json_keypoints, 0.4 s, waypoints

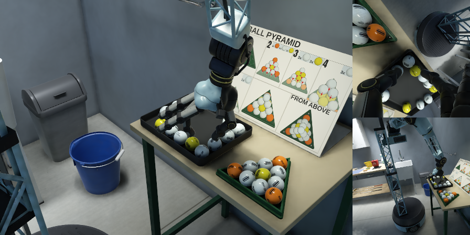R 384 -381 94, -7 22 -97, -58 79 22, 47, tips 0 -36 176, 30 125 157, 0 34 178, -30 124 157. Camera -353 -852 736, 66 51 -56, 59 -80 -3
{"arm": {"points": [392.6, -407.3, 210.6, 403.1, -407.1, 86.5, 364.7, -354.8, 101.2], "thumb": [0.0, -35.9, 175.8], "index": [30.3, 125.0, 156.6], "middle": [0.0, 33.9, 177.9], "ring": [-30.3, 124.2, 157.3]}}

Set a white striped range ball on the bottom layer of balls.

{"arm": {"points": [435.2, -271.4, 203.2, 433.7, -268.9, 78.7, 397.0, -216.6, 98.1], "thumb": [0.0, -36.0, 175.7], "index": [30.3, 125.4, 156.9], "middle": [0.0, 34.1, 177.9], "ring": [-30.3, 124.5, 157.0]}}
